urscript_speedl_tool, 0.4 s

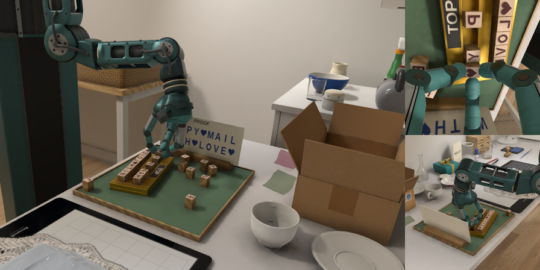R -80 345 805, -24 97 4, -70 -20 68, 12, tips 0 -17 152, 15 9 152, -7 4 148. Base. Camera 399, 3 35 94, 100 -8 0

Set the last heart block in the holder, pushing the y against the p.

speedl(in_tool([-0.007, -0.009, 0.005, 0.03, -0.04, 0.02]), a=5)
rq_move(255)
set_thumb([0.000, 0.000, 0.000])
set_index([0.000, 0.000, 0.000])
set_middle([0.000, 0.000, 0.000])
set_base([0.000, 0.000, 0.000])
